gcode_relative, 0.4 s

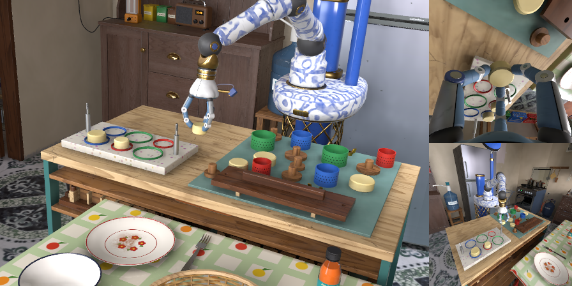R 635 -173 126, 13 -1 -99, 99 -8 14, 43, tips 0 -29 146, 26 15 146, -26 15 146. Base. Camera 2036 517 698, -84 -38 -38, -43 90 6

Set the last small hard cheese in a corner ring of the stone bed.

G91 G1 X-3.4 Y-98.8 Z-13.1 A-0.2 B-0.1 C-0.9 S28.0
M100 (index) 0.5 -1.0 0.4
